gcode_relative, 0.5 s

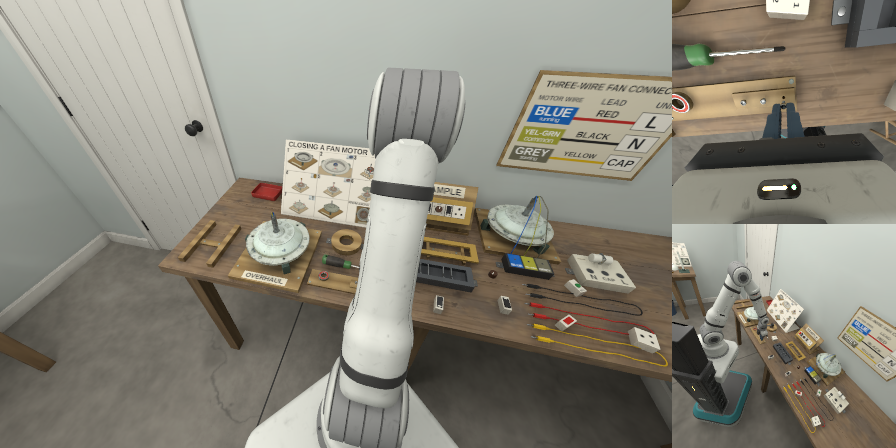R 303 -264 32, 0 0 -100, -75 -66 0, 8. Base. Head -35 43. Camera -8 103 706, 60 -42 -68, -57 -82 0

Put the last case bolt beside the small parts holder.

G91 G1 X0.7 Y-0.5 Z-11.8 A0.0 B0.0 C0.0 S0.0
